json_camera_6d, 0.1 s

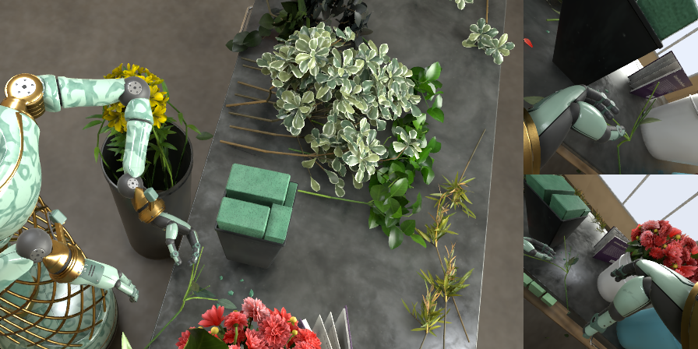R -283 207 1319, -7 46 88, 97 23 -5, 81, tips 13 -10 103, 18 89 104, 3 90 105. L -167 185 1559, 21 92 -34, -78 -5 -62, 20, tips 12 -23 104, 20 -55 105, 5 -56 105. Camera 1590, 6 -47 -88
{"right": {"position": [-0.283, 0.207, 1.319], "rotation": [0.224, -0.857, 0.465, 0.972, 0.229, -0.047], "gripper": 0.081, "thumb": [0.013, -0.010, 0.103], "index": [0.018, 0.089, 0.104], "middle": [0.003, 0.090, 0.105]}, "left": {"position": [-0.167, 0.185, 1.559], "rotation": [0.585, -0.395, -0.708, -0.783, -0.049, -0.620], "gripper": 0.020, "thumb": [0.012, -0.023, 0.104], "index": [0.020, -0.055, 0.105], "middle": [0.005, -0.056, 0.105]}}

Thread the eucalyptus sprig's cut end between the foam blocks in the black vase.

{"right": {"position": [-0.283, 0.207, 1.319], "rotation": [0.224, -0.857, 0.465, 0.972, 0.229, -0.047], "gripper": 0.081, "thumb": [0.013, -0.010, 0.103], "index": [0.018, 0.089, 0.104], "middle": [0.003, 0.090, 0.105]}, "left": {"position": [-0.165, 0.187, 1.561], "rotation": [0.589, -0.419, -0.691, -0.778, -0.062, -0.625], "gripper": 0.020, "thumb": [0.012, -0.023, 0.104], "index": [0.020, -0.056, 0.105], "middle": [0.005, -0.056, 0.105]}}
